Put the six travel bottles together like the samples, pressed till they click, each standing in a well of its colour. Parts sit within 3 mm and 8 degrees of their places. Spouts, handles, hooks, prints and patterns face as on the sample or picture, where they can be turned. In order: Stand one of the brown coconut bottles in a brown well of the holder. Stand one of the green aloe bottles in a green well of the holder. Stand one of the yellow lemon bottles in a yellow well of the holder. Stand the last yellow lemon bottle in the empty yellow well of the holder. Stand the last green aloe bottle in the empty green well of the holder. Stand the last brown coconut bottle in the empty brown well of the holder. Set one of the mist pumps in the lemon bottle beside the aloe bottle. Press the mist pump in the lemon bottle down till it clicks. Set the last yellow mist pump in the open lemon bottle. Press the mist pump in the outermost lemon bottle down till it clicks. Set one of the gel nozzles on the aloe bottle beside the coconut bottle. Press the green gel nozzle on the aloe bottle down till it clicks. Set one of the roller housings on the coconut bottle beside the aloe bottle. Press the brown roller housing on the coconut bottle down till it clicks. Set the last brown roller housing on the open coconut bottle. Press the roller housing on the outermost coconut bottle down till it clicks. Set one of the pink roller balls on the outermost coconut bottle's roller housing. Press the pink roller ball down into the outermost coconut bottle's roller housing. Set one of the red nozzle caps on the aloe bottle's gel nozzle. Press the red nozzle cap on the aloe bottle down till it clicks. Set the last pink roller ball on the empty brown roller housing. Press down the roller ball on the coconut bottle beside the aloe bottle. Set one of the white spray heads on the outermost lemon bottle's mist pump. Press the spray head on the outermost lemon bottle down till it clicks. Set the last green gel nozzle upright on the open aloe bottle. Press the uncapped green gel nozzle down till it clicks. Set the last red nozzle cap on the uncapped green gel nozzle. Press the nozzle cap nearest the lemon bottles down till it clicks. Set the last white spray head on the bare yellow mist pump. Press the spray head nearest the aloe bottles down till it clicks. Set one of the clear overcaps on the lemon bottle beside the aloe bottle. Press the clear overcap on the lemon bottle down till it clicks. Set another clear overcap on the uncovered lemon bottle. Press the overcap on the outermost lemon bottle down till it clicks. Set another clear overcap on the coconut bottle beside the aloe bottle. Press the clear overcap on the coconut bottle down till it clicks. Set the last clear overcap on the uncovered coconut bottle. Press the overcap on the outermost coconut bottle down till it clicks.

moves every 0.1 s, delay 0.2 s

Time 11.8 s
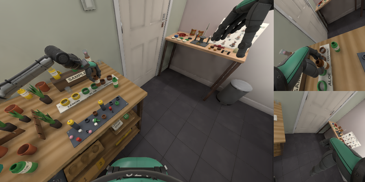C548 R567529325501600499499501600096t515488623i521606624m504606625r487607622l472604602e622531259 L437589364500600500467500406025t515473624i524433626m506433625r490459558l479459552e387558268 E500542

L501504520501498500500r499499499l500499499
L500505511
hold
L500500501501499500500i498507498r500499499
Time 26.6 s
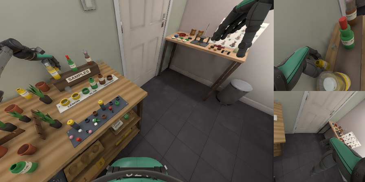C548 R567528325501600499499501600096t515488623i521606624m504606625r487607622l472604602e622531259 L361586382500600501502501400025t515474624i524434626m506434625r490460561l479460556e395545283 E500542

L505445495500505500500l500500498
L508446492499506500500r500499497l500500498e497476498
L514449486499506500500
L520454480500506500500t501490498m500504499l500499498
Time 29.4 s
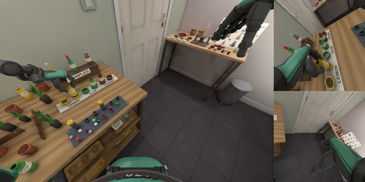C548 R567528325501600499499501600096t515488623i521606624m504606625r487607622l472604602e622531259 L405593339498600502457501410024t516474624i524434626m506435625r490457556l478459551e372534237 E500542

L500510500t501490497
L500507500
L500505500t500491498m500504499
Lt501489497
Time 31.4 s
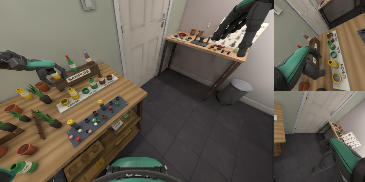C548 R567528325501600499499501600096t515488623i521606624m504606625r487607622l472604602e622531259 L394574339499600501467501405046t515483624i524422625m506423625r490460561l478460556e371528234 E500542

L447487501500491500500r500500502l500500502
L446492501499491500500r500500502
L446498501499491500500r500500502
L446502501500491500500r500500502
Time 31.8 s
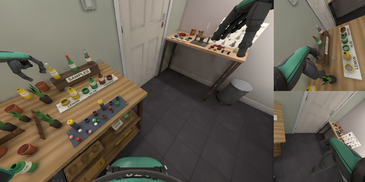C548 R567528325501600499499501600096t515488623i521606624m504606625r487607622l472604602e622531259 L369568339499600501482501402046t515484624i524422625m506423625r490460564l478461559e371526233 E500542

L446506501500491500500
L446510501500491501500
L449516501500491501500
L452522501500491501500e502518519
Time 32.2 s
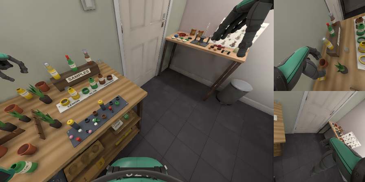C548 R567528325501600499499501600096t515488623i521606624m504606625r487607622l472604602e622531259 L349570340500600501493501400046t515484624i524422625m506423625r490460566l478461560e372532237 E500542

L460529501500491500500
L469532501500491501500
L481531500500491501500
L491524500500492501500
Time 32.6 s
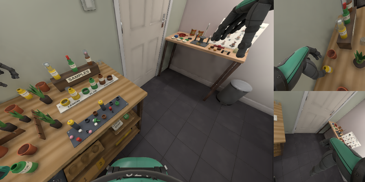C548 R567529325501600499499501600096t515488623i521606624m504606625r487607622l472604602e622531259 L332582340500600501507501400046t515484624i524422625m506423625r490460566l479461560e373540244 E500542

L498514500500495501500
hold
hold
L500499500500500500500
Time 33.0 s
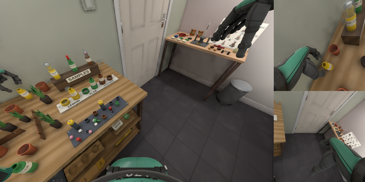C548 R567529325501600499499501600096t515488623i521606624m504606625r487607622l472604602e622531259 L329589340500600501514501401046t515484624i524422625m506423625r490460566l479461560e373541244 E500542

hold
L500500500
L501504500
L502510500500500499500
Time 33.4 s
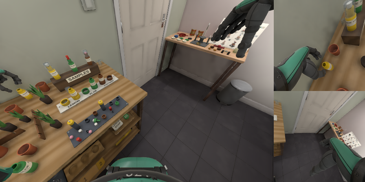C548 R567529325501600499499501600096t515488623i521606624m504606625r487607622l472604602e622531259 L329589340500600501514501401046t515484624i524422625m506423625r490460566l479461560e373541244 E500542

L502516500
L501519500
L500518500
L499515499
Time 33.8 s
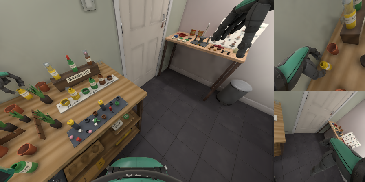C548 R567529325501600499499501600096t515488623i521606624m504606625r487607622l472604602e622531259 L330595340500600501514500401046t515484624i524422625m506423625r490460566l479461560e373543244 E500542

L500511499
L500507500
hold
L500501500
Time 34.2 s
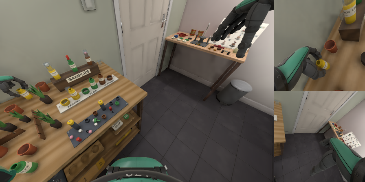C548 R567529325501600499499501600096t515488623i521606624m504606625r487607622l472604602e622531259 L330600340501600500514500401046t515484624i524422625m506423625r490460566l479461560e374544245 E500542

hold
hold
Lt500497500i500502500m500502500
Lt500492500i500508500m500508500
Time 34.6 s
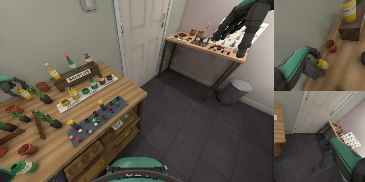C548 R567529325501600499499501600096t515488623i521606624m504606625r487607622l472604602e622531259 L329600340500600501514500401046t515484624i524422625m506423625r490460566l479461560e374544245 E500542

Lt500488500i500512500m500512500
Lt500498500i499501500m500501500
Lt500494499i499502500m500502499r500500498l500500499
Lt500489497i499505499m500504498r500500497l501500497
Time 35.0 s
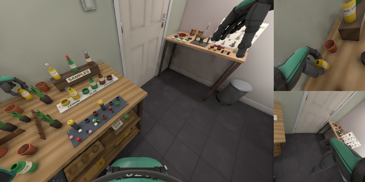C548 R567529325501600499499501600096t515488623i521606624m504606625r487607622l472604602e622531259 L329600340500600500514500401029t515475624i524431625m506432625r490460566l479461560e374544245 E500542

Lt501488498m500506499
Lr500500497l501499497
L500497500t501491498m500505499r500500497
L500485500t501490498i499506499m500506499l500500498
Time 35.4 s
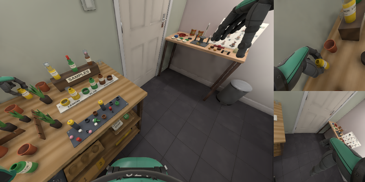C548 R567529325501600499499501600096t515488623i521606624m504606625r487607622l472604602e622531259 L329600340500600501514500401026t515472624i524431625m507432625r491460563l479460556e374544245 E500542

L500471500r500500497l500500498
L502457500500501500500l500500498
L505450499500502500500r499499497l500499498
L513448498500504500500
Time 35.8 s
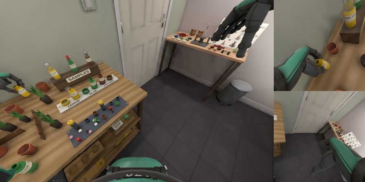C548 R567529325501600499499501600096t515488623i521606624m504606625r487607622l472604602e622531259 L330589340500600501514500401025t515473624i523432625m507433625r491460559l479460554e373541244 E500542

L521451497500504500500
L530456495500504499500r500499499l500499498
L536462493500504499500
L542469491500505500500
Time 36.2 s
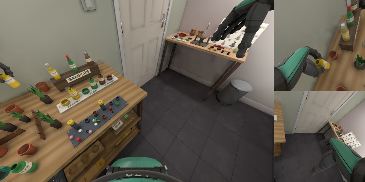C548 R567529325501600499499501600096t515488623i521606624m504606625r487607622l472604602e622531259 L338569339500600501509501400025t515473624i523432625m507433625r490459557l478459552e372534239 E500542

L547475491500505500500m499505498r500499499e500477478
L551483491499504499500e501482481
L552491490500504499500
L552500490500504499500
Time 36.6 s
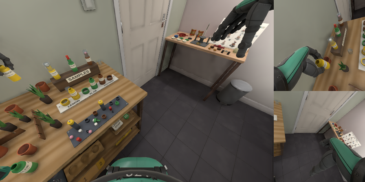C548 R567529325501600499499501600096t515488623i521606624m504606625r487607622l472604602e622531259 L358558335500600500502500400025t515473624i523432625m506433625r490458556l478458551e372524230 E500542

L552509490500505499500
L549518491500505499500
L544527492500504499500
L537536493500504499500
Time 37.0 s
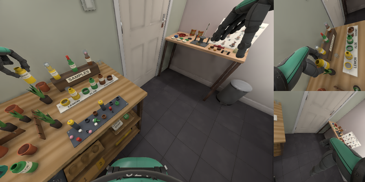C548 R567529325501600499499501600096t515488623i521606624m504606625r487607622l472604602e622531259 L379561331500600500496500400025t515473624i523432625m506433625r490458556l478458551e373518223 E500542

L530543494500504499500
L521545496500504499500
L513543497500505500500
L507536498500505500500
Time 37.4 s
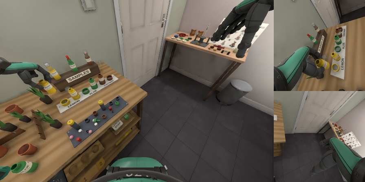C548 R567529325501600499499501600096t515488623i521606624m504606625r487607622l472604602e622531259 L393579328500600500490500401025t515473624i523432625m506433625r490458556l478458551e373517223 E500542

L503528499500504500500
L501515500
hold
hold
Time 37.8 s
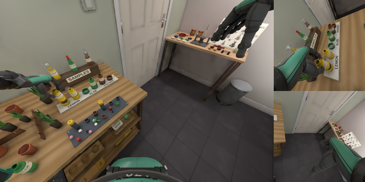C548 R567529325501600499499501600096t515488623i521606624m504606625r487607622l472604602e622531259 L395591328500600500484500401025t515473624i523432625m506433625r490458556l478458551e373520225 E500542

hold
hold
L499501499
L499503499
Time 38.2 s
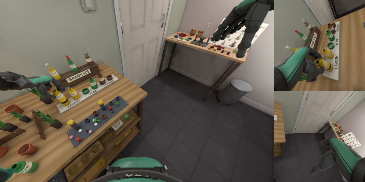C548 R567529325501600499499501600096t515488623i521606624m504606625r487607622l472604602e622531259 L394591328500600500484500401025t515473624i523432625m506433625r490458556l478458551e372520225 E500542

L499503499501501500500
L500503499
L500504499501500501500
L500506499
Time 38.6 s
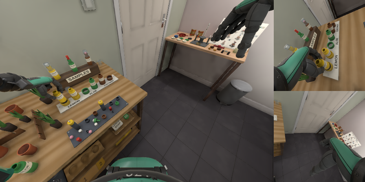C548 R567529325501600499499501600096t515488623i521606624m504606625r487607622l472604602e622531259 L394592328500600501484501401025t515473624i523432625m506433625r490458556l478458551e373519225 E500542

L500508500
L500511500
L500511500
L500508500
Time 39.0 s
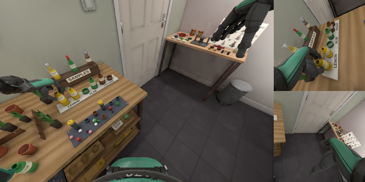C548 R567529325501600499499501600096t515488623i521606624m504606625r487607622l472604602e622531259 L394596328499600501484501401025t515473624i523432625m506433625r490458556l478458551e372520226 E500542

L500506500
L500504500
L500502500
hold
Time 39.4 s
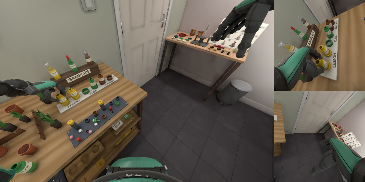C548 R567529325501600499499501600096t515488623i521606624m504606625r487607622l472604602e622531259 L394599328500600501484501401025t515473624i523432625m506433625r490458556l478458551e372521227 E500542

hold
Lt500495499i500503499m500502499
L500499499t500501500i500501500m500501500
L500498499i500499500m500499500
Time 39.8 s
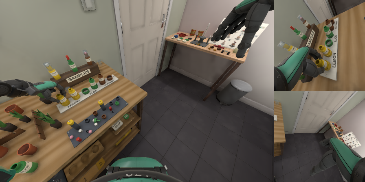C548 R567529325501600499499501600096t515488623i521606624m504606625r487607622l472604602e622531259 L394599328499600501484501401026t515473624i523432625m506433625r490458556l478458551e372521227 E500542

L500497500t500501500i500498500m500498500
L500494500t500501500i500497500m500497500
L500489500t500502500i500497500m500497500
L500481500t500505500i500496500m500496500r500500503l500501503
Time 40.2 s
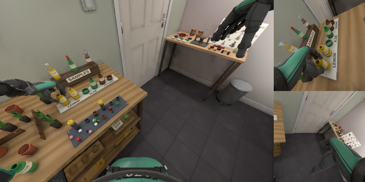C548 R567529325501600499499501600096t515488623i521606624m504606625r487607622l472604602e622531259 L394598328499600501484501401030t515475624i524430625m506431625r490458556l478458551e372521226 E500542

L500473500t500505500r500501504
L500466500r500503505l501502506
L500463500r500501505l500501503
L500468500r500500504
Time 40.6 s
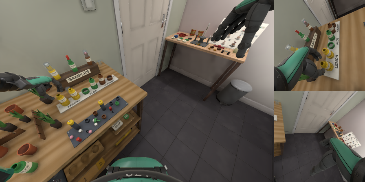C548 R567529325501600499499501600096t515488623i521606624m504606625r487607622l472604602e622531259 L394587328499600502484501401038t515480624i524426625m506427625r490459560l478460554e373517224 E500542

L500477500r500499503l500500502
L500488500m501499500r500500502
Lr500500502
Ll501500501
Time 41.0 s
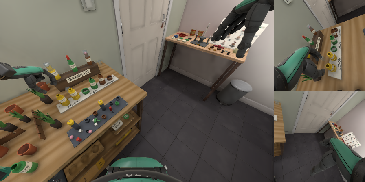C548 R567529325501600499499501600096t515488623i521606624m504606625r487607622l472604602e622531259 L394577327499600501484501401039t515480624i524426625m506426625r490459565l478460558e374516222 E500542

Ll501500501
hold
Ll500501501 B500499506
B500496516
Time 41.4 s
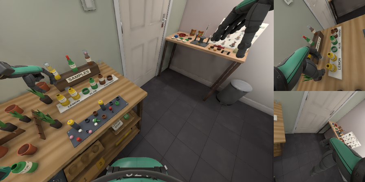C548 R567529325501600499499501600096t515488623i521606624m504606625r487607622l472604602e622531259 L394577328499600501484501401040t515480624i524426625m507426625r490459566l479460559e374516222 E500542

B501493528
B501490539
B501488549
B502486557
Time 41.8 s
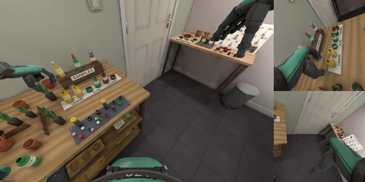C548 R567529325501600499499501600096t515488623i521606624m504606625r487607622l472604602e622531259 L394577328499600501484501401040t515480624i524426625m507426625r490459566l479461559e374516222 E500542

B503484565
B503482571
B502481576
B502481578
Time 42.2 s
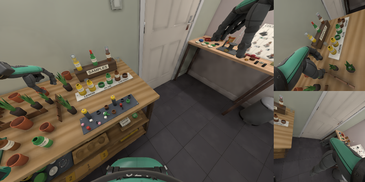C548 R567529325501600499499501600096t515488623i521606624m504606625r487607622l472604602e622531259 L394577327499600501484501401040t515480624i524426625m507426625r490459566l479461559e374516222 E500542

B503481580
B503481579
B503482576
B502483571
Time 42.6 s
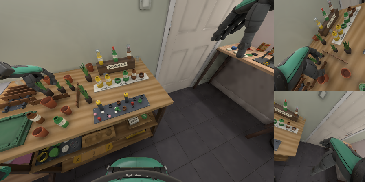C548 R567529325501600499499501600096t515488623i521606624m504606625r487607622l472604602e622531259 L394577328499600502484501401040t515480624i524426625m507426625r490459566l479461559e374516222 E500542

B502484566
B502485558
B502488549
B501491539
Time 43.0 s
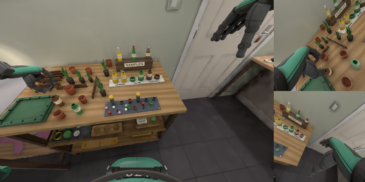C548 R567529325501600499499501600096t515488623i521606624m504606625r487607622l472604602e622531259 L394577328499600502484501401040t515480624i524426625m507426625r490459566l479461559e374516222 E500542

B500493529
B500496517
hold
hold
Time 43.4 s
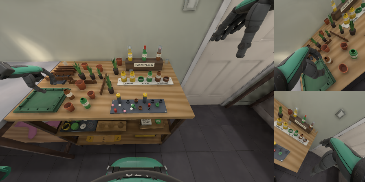C548 R567529325501600499499501600096t515488623i521606624m504606625r487607622l472604602e622531259 L394577327499600501484501401040t515480624i524426625m507426625r490459566l479461559e374516222 E500542

hold
hold
hold
L511498499t500501500i500499500m500499500
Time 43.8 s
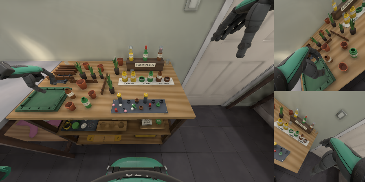C548 R567529325501600499499501600096t515488623i521606624m504606625r487607622l472604602e622531259 L394577327499600501484501401040t515480624i524426625m507426625r490459566l479461559e374516222 E500542

L523497497500499500500t500503500i500497500m500497500
L535502496
L542509496500499500500
L546514496500499500500
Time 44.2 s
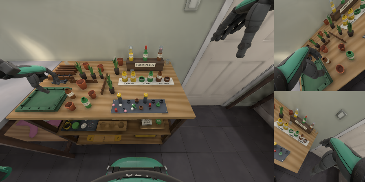C548 R567529325501600499499501600096t515488623i521606624m504606625r487607622l472604602e622531259 L403577327499600501485501401044t515482624i524423625m507423625r490459566l479461559e374516223 E500542

L544516496500499500500t500501500
L539517496500499500500
L533516497500499499500
L524515497499499499500
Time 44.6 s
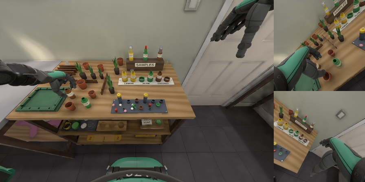C548 R567529325501600499499501600096t515488623i521606624m504606625r487607622l472604602e622531259 L421583325499600501486501401046t515483624i524423625m507423625r490459566l479461559e372523230 E500542

L515513498499499500500
L507508499500499500500
hold
hold
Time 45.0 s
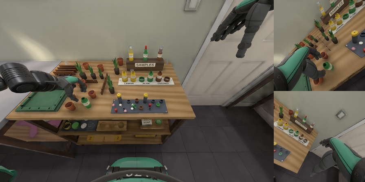C548 R567529325501600499499501600096t515488623i521606624m504606625r487607622l472604602e622531259 L428589324499600501488501401046t515484624i524423625m507423625r490459566l479461559e371530234 E500542

hold
L500505500
L500511500
L500516499
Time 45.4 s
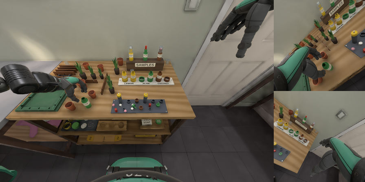C548 R567529325501600499499501600096t515488623i521606624m504606625r487607622l472604602e622531259 L428590324500600501488501401046t515484624i524423625m507423625r490459566l479461559e371530235 E500542

L499519499
L500518500
L500514500
L500511499
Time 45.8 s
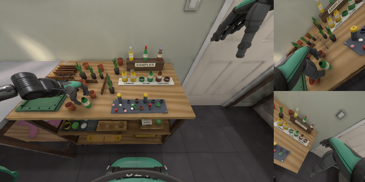C548 R567529325501600499499501600096t515488623i521606624m504606625r487607622l472604602e622531259 L428597324500600501488501401046t515484624i524423625m507423625r490459566l479461559e371532236 E500542

L500508500
hold
hold
hold
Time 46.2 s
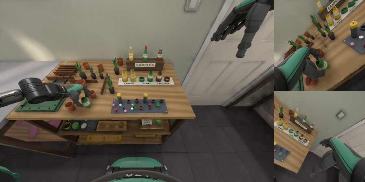C548 R567529325501600499499501600096t515488623i521606624m504606625r487607622l472604602e622531259 L428601324500600501488501401046t515484624i524423625m507423625r490459566l479461559e371534236 E500542

hold
Lt500497500i500503500m500503500
Lt500491500i500508500m500508500
Lt500494500i500506500m500506500
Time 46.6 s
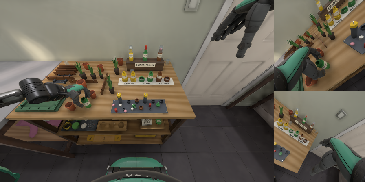C548 R567529325501600499499501600096t515488623i521606624m504606625r487607622l472604602e622531259 L428601324500600501488501401045t515483624i524424625m507423625r490459566l479461559e371534236 E500542

Lt501495499i500502499m499502499r500500499l500499499
Lt500499500i500502500m500502500r500501500l500499500
Lt500497500i500504500m500504500
Lr500500501l500500501
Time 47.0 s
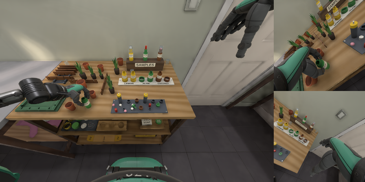C548 R567529325501600499499501600096t515488623i521606624m504606625r487607622l472604602e622531259 L428601324500600501488501401031t515476624i524430625m506430625r490460566l478461559e371534236 E500542

Lt500496500i500504500m500504500
Li500501500m500501500r500500499
Lt501493498i500502499m500502499r500500497l501500498
L500498500t501489497i499504499m500504498
